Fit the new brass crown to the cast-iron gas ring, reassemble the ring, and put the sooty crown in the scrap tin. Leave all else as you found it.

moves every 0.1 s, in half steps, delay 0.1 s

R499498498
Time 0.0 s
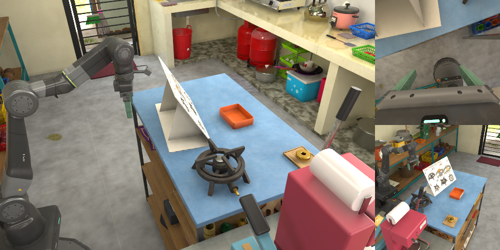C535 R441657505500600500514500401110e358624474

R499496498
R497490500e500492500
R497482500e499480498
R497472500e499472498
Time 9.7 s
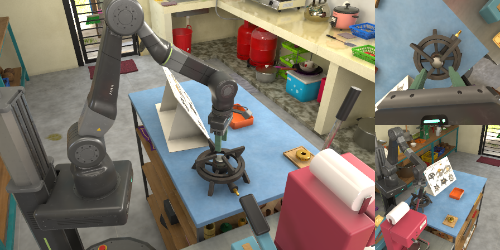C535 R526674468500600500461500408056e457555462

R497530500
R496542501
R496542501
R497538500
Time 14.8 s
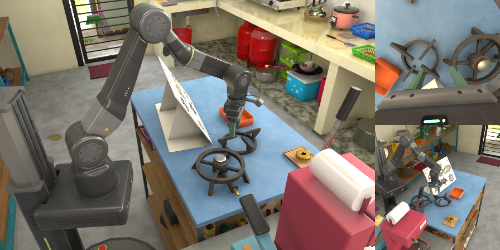C535 R540681494500600500461500408076e468564475

R451488408
R453488410
R456496420
R463506432
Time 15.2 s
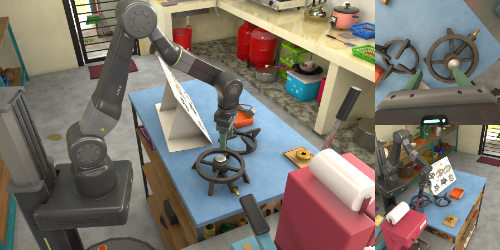C535 R530679475500600501461501408076e461558466

R477516459
R490520485
R496514498
R499504498
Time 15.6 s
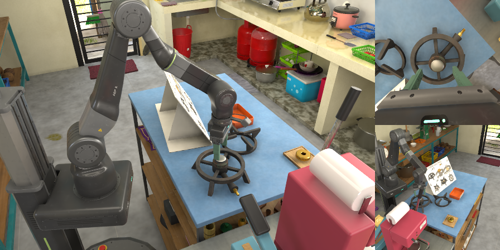C535 R526683468500600500461500408076e462558464

hold
hold
R497510500
R498524501
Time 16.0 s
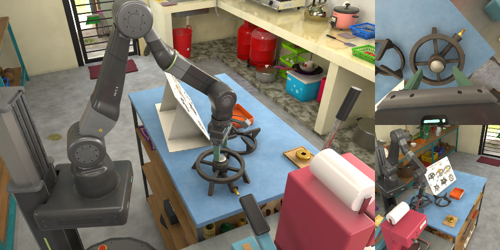C535 R526684468500600500461500408076e462558464

R500536500
R499542498
R496536498
R497524500500500500460
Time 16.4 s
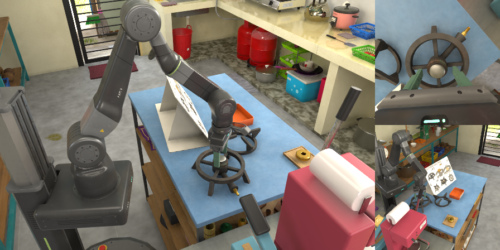C535 R526692468500600500461500408076e468561466

R499514498500500500460
R499508498500500500460
R497502500502500499460
R497500500502500499490
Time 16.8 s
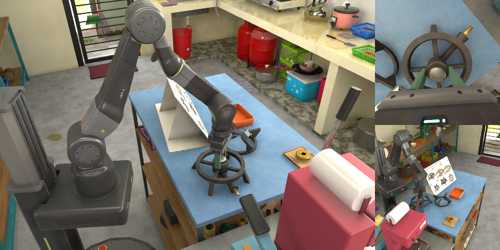C535 R526694468500600500461500408055e469562466

R497500500500500500490
R497500500500500500490
hold
hold
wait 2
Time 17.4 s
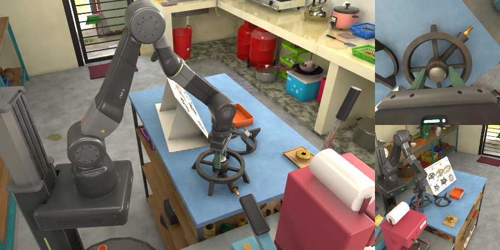C535 R526694468500600500461500408055e469562466

R499486498
R503472500
R527458504
R556454509
R586470510
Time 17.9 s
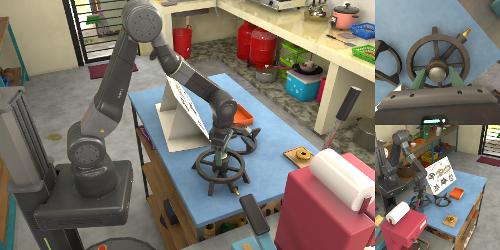C535 R530688468500600500461500408055e468562465

R601490513
R608502516
R608504516
R604516514
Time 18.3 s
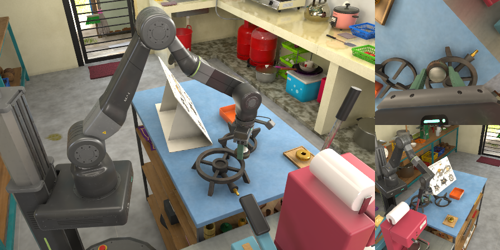C535 R552687471499600500461500408055e482572468

R597532512
R576556511
R552570507
R527564504
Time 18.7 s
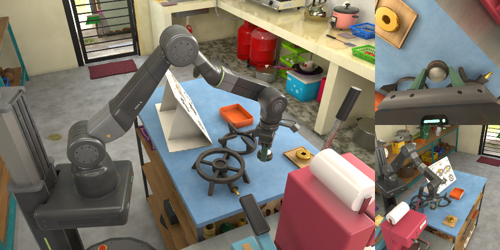C535 R571696474499600500461500408055e496587470

R508546501
R500530500
R497522500500500500521
R497512500
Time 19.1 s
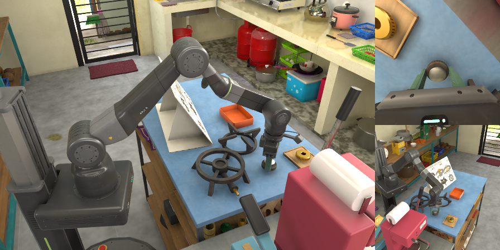C535 R574706474500600500461500408055e500592471

hold
hold
hold
hold
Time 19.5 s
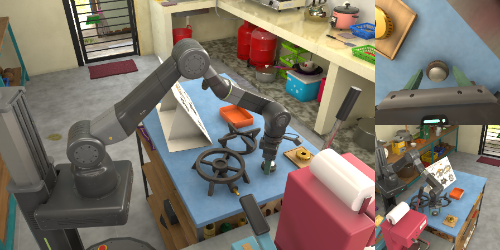C535 R574708474500600500461500408076e500592471

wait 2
R499486498
R503470500
R518448506500500497500
R538438513499500496500
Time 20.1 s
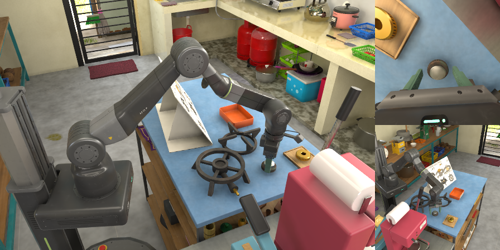C535 R575702475500600500461500408076e499590471

R569448524497500493500
R590468532495500491500
R601482536494500489500
R600486535496500488500
